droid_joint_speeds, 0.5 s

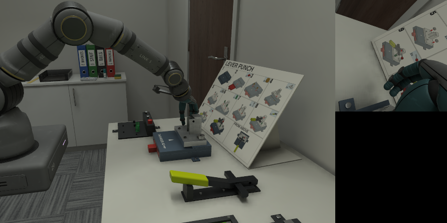R joints 7 45 23 83 6 22 -36, 604 153 70, -1 0 -100, 80 60 0, 35, tips 15 16 105, 20 64 106, 6 63 105. Torso joints 502. Base. Camera 365 -678 385, 18 93 -31, 98 -20 -1

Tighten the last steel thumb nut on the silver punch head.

[0.07, 0.05, 0.05, -0.06, 0.01, 0.05, -0.08, 0.56, -0.005, -0.005, 0.002, 0.000, 0.000, 0.000, 0.000, 0.000, 0.000, 0.000, 0.000, 0.000, 0.000]
